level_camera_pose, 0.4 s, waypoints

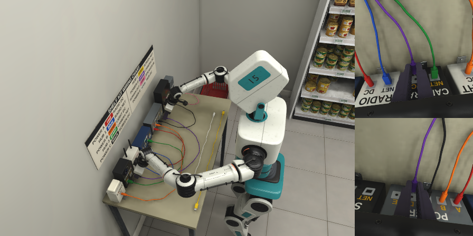R -171 1381 1342, -35 93 10, -30 -1 -95, 11. L -318 1382 885, -34 93 12, -31 1 -95, 11. Base. Camera 1431, -5 72 69, 100 6 0
R457845586465593510470499405011 L421845471466593512469501405011 B500500500

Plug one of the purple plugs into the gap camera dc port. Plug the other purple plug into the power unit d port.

R454845587466593511470500405000 L417845472466593511469500405000
